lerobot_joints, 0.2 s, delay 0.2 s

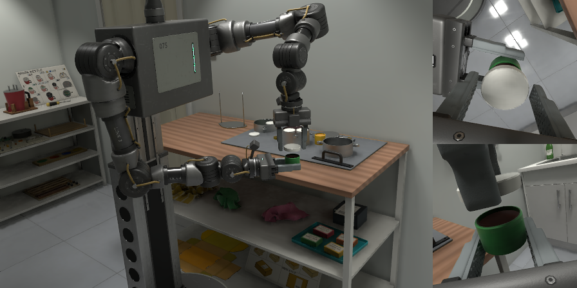R joints -1 -5 -46 92 9 -4 -5, 475 137 932, 80 61 0, 61 -80 0, 45. L joints 100 18 -113 111 -68 2 129, 467 131 994, 0 0 -100, 79 61 0, 64. Torso joints 826. Base. Camera 1043 -1014 1438, -58 75 -32, 80 59 -7
{"right_j1.pos": -0.8, "right_j2.pos": -5.1, "right_j3.pos": -45.9, "right_j4.pos": 92.0, "right_j5.pos": 8.7, "right_j6.pos": -4.1, "right_j7.pos": -4.7, "right_grip.pos": 41, "left_j1.pos": 100.0, "left_j2.pos": 17.9, "left_j3.pos": -112.6, "left_j4.pos": 111.0, "left_j5.pos": -68.2, "left_j6.pos": 1.8, "left_j7.pos": 129.0, "left_grip.pos": 58, "t1.pos": 826.2, "forward.pos": 0.0, "left.pos": 0.0, "turn_left.pos": 0.0}

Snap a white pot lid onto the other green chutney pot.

{"right_j1.pos": -0.9, "right_j2.pos": -5.1, "right_j3.pos": -45.9, "right_j4.pos": 92.0, "right_j5.pos": 8.7, "right_j6.pos": -4.1, "right_j7.pos": -4.7, "right_grip.pos": 36, "left_j1.pos": 100.2, "left_j2.pos": 17.8, "left_j3.pos": -112.5, "left_j4.pos": 110.9, "left_j5.pos": -68.3, "left_j6.pos": 2.2, "left_j7.pos": 129.0, "left_grip.pos": 37, "t1.pos": 826.2, "forward.pos": 0.2, "left.pos": 0.0, "turn_left.pos": 0.0}
